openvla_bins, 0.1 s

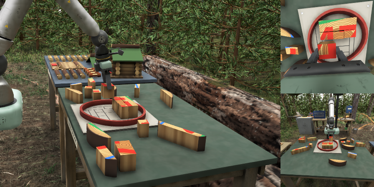R -156 -40 1407, 12 93 34, 35 28 -89, 56. Base. Camera 497, 4 -96 -28

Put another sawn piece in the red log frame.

128 128 128 128 128 128 107 128 128 128
